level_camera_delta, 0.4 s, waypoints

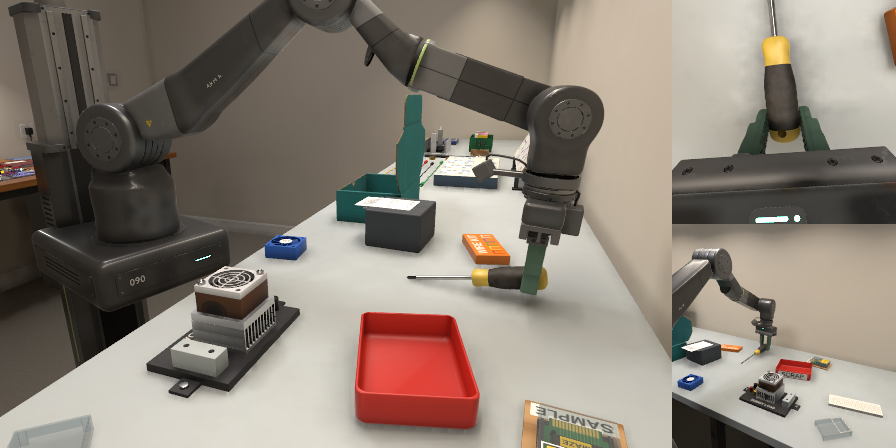R 273 256 566, -5 100 2, 46 0 89, 33. Camera 1089, 0 29 96, 100 1 0

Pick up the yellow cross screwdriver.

R494472503505500509499
